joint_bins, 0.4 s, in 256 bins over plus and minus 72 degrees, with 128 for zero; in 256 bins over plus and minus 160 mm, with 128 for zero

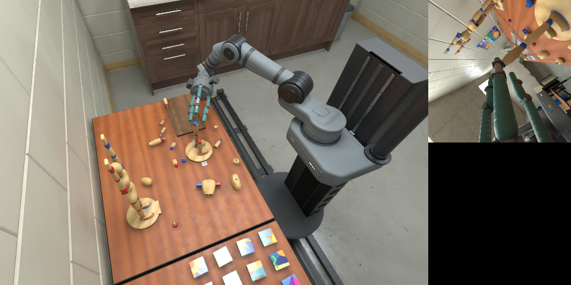R joints 72 -13 71 75 13 133 -109, 474 -263 187, 46 89 -4, -2 -3 -100, 49. Torso joints 692. Base. Camera 668 411 920, -23 -56 -79, -93 37 0

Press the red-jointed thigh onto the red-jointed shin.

111 124 100 144 133 100 156 97 128 128 128 128
